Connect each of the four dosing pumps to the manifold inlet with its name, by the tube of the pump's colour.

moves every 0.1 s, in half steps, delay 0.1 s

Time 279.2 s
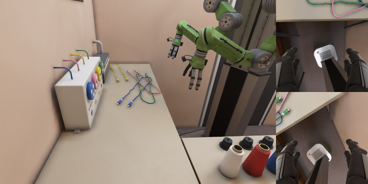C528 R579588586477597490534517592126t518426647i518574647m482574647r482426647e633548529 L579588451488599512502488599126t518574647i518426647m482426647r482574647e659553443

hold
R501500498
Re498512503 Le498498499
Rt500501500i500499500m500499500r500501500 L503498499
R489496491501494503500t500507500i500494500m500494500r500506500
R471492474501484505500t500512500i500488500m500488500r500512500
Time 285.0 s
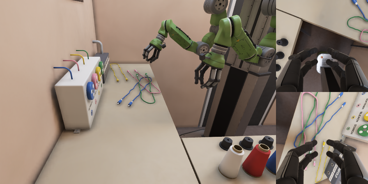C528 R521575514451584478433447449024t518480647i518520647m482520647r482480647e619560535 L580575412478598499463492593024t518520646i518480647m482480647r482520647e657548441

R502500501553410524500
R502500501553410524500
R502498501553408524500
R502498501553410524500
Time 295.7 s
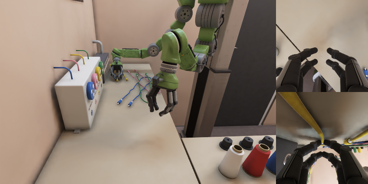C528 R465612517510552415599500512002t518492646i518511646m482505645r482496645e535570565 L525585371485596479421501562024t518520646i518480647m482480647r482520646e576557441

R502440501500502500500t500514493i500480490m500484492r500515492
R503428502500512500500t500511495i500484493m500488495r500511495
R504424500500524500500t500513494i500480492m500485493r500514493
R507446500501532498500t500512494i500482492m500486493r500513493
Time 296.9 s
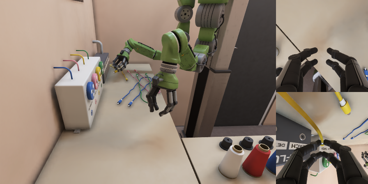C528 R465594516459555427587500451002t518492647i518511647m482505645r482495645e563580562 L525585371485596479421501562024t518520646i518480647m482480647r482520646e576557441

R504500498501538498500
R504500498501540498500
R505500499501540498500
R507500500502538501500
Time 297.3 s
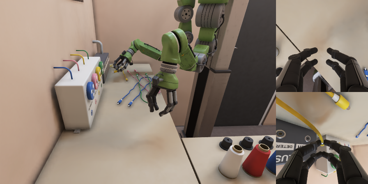C528 R465594516443556440572500431002t518492647i518511647m482505645r482495645e574582561 L525585371485596479421501562024t518520646i518480647m482480647r482520646e576557441

R505500499502538501500
R503500499501538498500
R503500499501538498500
R498506499501540498500
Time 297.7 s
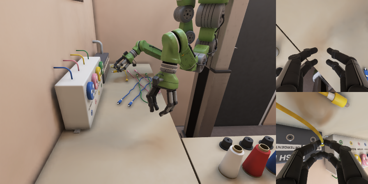C528 R465595516428558462547500412002t518492647i518511647m482505645r482495645e581583561 L525585371485596479421501562024t518520646i518480647m482480647r482520646e576557441

R491512499500540500500
R484522500500538500500
R478530499500536500500
R475530499500530500500
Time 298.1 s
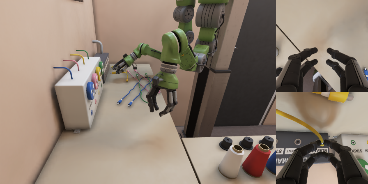C528 R463598516421558481523500403002t518492647i518511647m482505645r482495645e580583559 L525585371485596479421501562024t518520646i518480647m482480647r482520646e576557441

R477528500500522500500t500521488i500470483m500476485r500525485
R487516502500512500500t500519490i500472485m500478487r500523487
Rt500513494i500481491m500486493r500514493
Rt500511495i500484493m500489495r500512495
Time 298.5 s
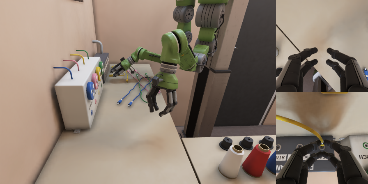C528 R458603516419558495506500400003t518492647i518511647m482505645r482495645e575583556 L525585371485597479421501562024t518520646i518480647m482480647r482520646e576557441

Rr500512494
hold
Rm500488494
R499498502
R495494501500502500500
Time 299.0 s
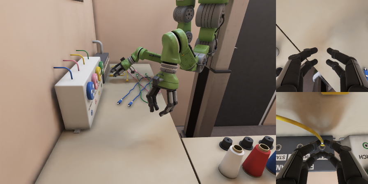C528 R458603516419558495507500400003t518491647i518511647m482506645r482495646e575583556 L525585371485596479421501562024t518520646i518480647m482480647r482520646e576557441

R492492502500504500500
R492492502500504500500
R494494503
R494496503
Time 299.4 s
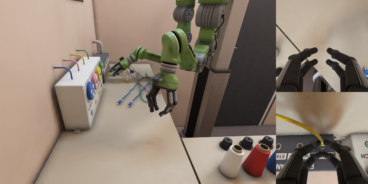C528 R456602516419558496505500400003t518491647i518511647m482506645r482495646e573582555 L525585371485596479421501562024t518520646i518480647m482480647r482520646e576557441

R490498501
R484500500
R481500501
R483500502
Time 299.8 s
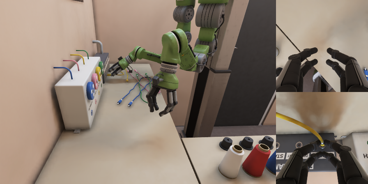C528 R454602516419558497504500400003t518491647i518511647m482506645r482495646e571582554 L525585371485596479421501562024t518520646i518480647m482480647r482520646e576557441

R487498502
Rt500514493i500480491m500485492r500515492
Rt500516492i500477489m500482490r500518490
Rt500518491i500474487m500479488r500521488
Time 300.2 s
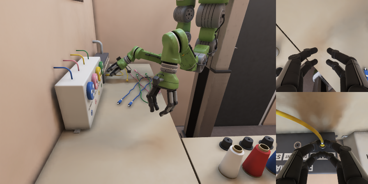C528 R452602516419559497504500400003t518492647i518511647m482506645r482495645e569581553 L525585371484596479421501562024t518520646i518480647m482480647r482520646e576557441

R496498502t500520489i500471484m500476486r500524486
Rt500523486i500467480m500472482r500528482
R494498503t500523487i500467481
R487496502
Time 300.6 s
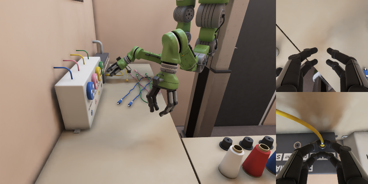C528 R451602516419559496505500400003t518492647i518511647m482505645r482495645e569581553 L525585371485596479421501562024t518520646i518480647m482480647r482520646e576557441

R483494502m500473483
R476494502 L501498503
R469496505
R466498506
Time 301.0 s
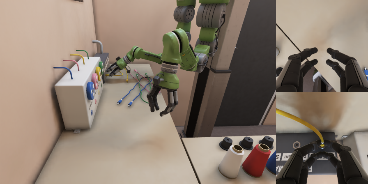C528 R450602515419559496505500400002t519493646i518511647m482505645r482495645e567581553 L526585371484596479421501562024t518520646i518480647m482480647r482520646e576557441

R469500505
R467500504 L495500501501500498500
R468500500 L492502502
R468500500499504506500
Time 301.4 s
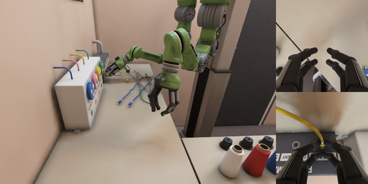C528 R449602516420560496505500400002t519493646i518511646m482505645r482495645e566581552 L526584371484596479421501562024t518520646i518480647m482480647r482520646e576557441

R470498504
R477498503
R488498505
R500498504
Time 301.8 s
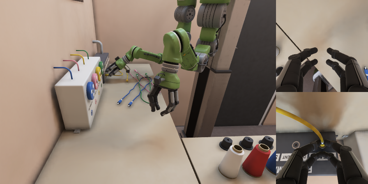C528 R449602516420560496505500400003t519492646i518511646m482505645r482495645e566581552 L526585371485597479421501562024t518520646i518480647m482480647r482520646e576557440

R507498504
R510498503
R509498505
Rt500517492i500474487m500480489r500520489
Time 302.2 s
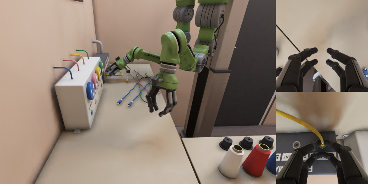C528 R450602516419558496504500400002t519493646i518511647m482505645r482495645e568581553 L524585371485597479421501562024t518520646i518480647m482480647r482520646e576557440

Rt500518490i500472485m500478487r500522487
Rt500520489i500469483m500475485r500525485
R503500502t500517490i500472485m500478487r500522487
R502500501t500506496i500486493m500492495r500508495
